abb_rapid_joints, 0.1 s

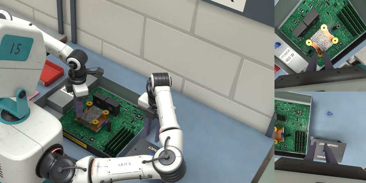R joints 124 59 -106 103 -70 99 -138, 428 -307 99, 0 0 -100, 3 -100 0, 34. L joints 128 13 -113 101 -55 73 42, 385 15 54, 0 0 -100, -55 -83 0, 23. Torso joints 217. Base. Camera -529 -819 1265, 64 40 -66, 58 -81 7
T_ROB_R: MoveAbsJ [123.5,58.8,-105.5,102.8,-70.2,99.2,-138.4], vmax, fine, tool0;
T_ROB_R: g_MoveTo 34.0;
T_ROB_L: MoveAbsJ [127.6,12.7,-112.6,101.3,-55.0,73.0,42.3], vmax, fine, tool0;
T_ROB_L: g_MoveTo 23.2;
Set_torso [216.8];
Set_base [0.0,0.0,0.0];

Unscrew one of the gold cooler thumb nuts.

T_ROB_R: MoveAbsJ [123.5,58.9,-105.5,102.9,-70.2,99.2,-138.4], vmax, fine, tool0;
T_ROB_L: MoveAbsJ [131.1,11.1,-116.2,101.2,-51.1,70.3,66.0], vmax, fine, tool0;
T_ROB_L: g_MoveTo 0.0;
Set_base [-0.2,0.0,0.0];
